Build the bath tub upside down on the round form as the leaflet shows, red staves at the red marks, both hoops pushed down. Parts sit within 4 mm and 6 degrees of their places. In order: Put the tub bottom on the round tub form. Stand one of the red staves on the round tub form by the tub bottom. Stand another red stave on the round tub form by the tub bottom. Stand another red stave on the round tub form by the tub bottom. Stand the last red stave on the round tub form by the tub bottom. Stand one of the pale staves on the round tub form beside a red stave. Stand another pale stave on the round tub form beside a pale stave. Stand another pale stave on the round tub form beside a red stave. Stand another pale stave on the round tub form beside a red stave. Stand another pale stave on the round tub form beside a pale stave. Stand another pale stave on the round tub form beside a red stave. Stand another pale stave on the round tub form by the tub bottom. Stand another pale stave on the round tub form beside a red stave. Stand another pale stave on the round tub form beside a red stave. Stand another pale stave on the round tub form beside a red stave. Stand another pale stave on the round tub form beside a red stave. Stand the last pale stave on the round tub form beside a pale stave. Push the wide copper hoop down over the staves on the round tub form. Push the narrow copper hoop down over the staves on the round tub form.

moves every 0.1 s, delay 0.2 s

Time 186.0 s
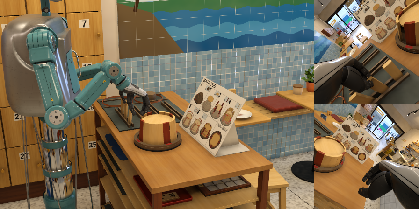C520 R476653649500600501597500523019t515530625i521564626m504564625e399647617 L453686785497600499406496466006t515463624i521442625m504442625e361650791

L502451499500528500500
L504450496500532500500
L510454489499533500500
L518461481499534501500
L527477472500534501500
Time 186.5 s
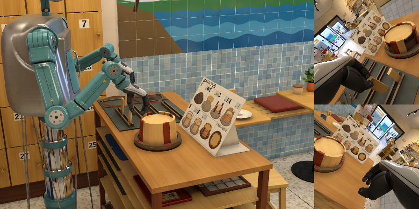C520 R475653649500600501597500523019t515530625i521564626m504564625e399647617 L454665784497600501400497503006t515463624i521442625m504442625e368643806

L533493466500534500500
L535505463499534500500
L535511463499534500500
L534515463499534500500
L533518464499533499500
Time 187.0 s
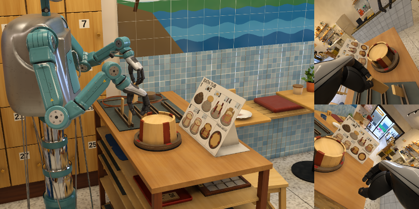C520 R476653649500600500597500523019t515530625i521564626m504564625e399647617 L470657768497600503424496565006t515463624i521442625m504442625e392637811

L533521465499533499500e544492468
L532524466500532499500e544488463
L529528468500527499500
L525531473500520499500
L515530482500511500500
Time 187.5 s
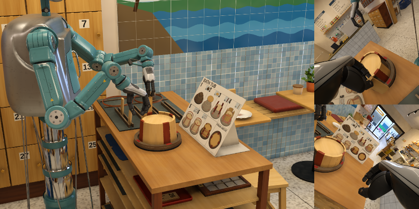C520 R476653649500600500597500523019t515530625i521564626m504564625e399647617 L487668749499600503474496596006t515463624i521442625m504442625e416632796

L507526491
L502517497
hold
L500501500
hold
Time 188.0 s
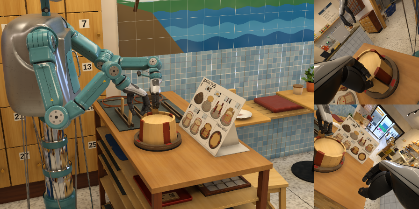C520 R475653649500600501597500523019t515530625i521564626m504564625e399646617 L493680743499600503488497599006t515463624i521442625m504442625e426628783

hold
L500503498500502499500
L500506495500503499500
L500506493500502499500
L501505493
L501506494
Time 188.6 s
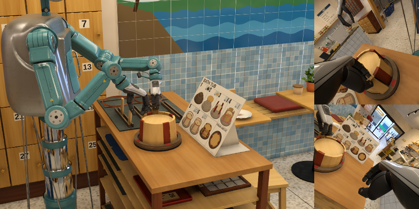C520 R475653649500600501597500523019t515530625i521564626m504564625e399646617 L493682741500600503490497599006t515463624i521442625m504442625e426628782

L501506496
L500507498
L500507499t500486495m501505498
L500505499
L500503499
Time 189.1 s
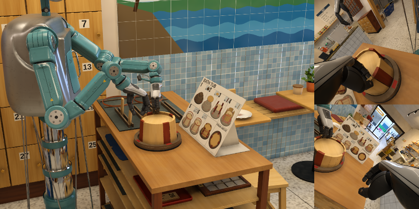C520 R476653649500600501597500523019t515530625i521564626m504564625e399646617 L493685739501600503490497599006t515463624i521442625m504442625e426629780

hold
hold
hold
Lt500493498i500504499m500503499
Lt501500500i500501500m500501500
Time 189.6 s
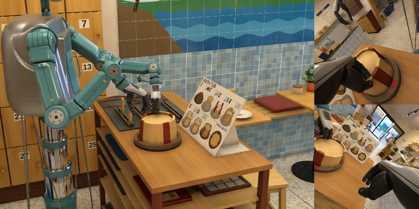C520 R475653649500600501597500523019t515530625i521564626m504564625e399646617 L493686739501600503490497599006t515463624i521442625m504442625e426629779

Lt500501500i500499500m500499500
Lt500501500i500498500m500498500
Lt500501500i500497500m500497500
Lt500502500i500497500m500497500
Lt500504500i500497500m500497500
Lt500505500
Lm500498500
hold
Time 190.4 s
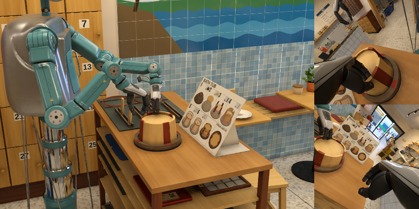C520 R476653649500600501597500523019t515530625i521564626m504564625e399646617 L493686739501600503490497599015t515467624i521437625m504437625e426629779

hold
hold
L500490500t501505500i500494500m500495500
L501481502500498500500
L509476511500488500500t500504500
L517477521500476501500t500502500
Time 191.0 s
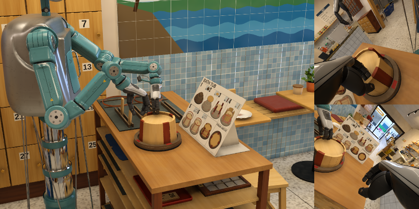C520 R476653649500600501597500523019t515530625i521564626m504564625e399646617 L493685739501600503490497599022t515471624i521435625m504434625e426629780

L524485531500469501500
L525495538501466501500
L517500543501466500500
L504501545501466500500
L483501538501466501500
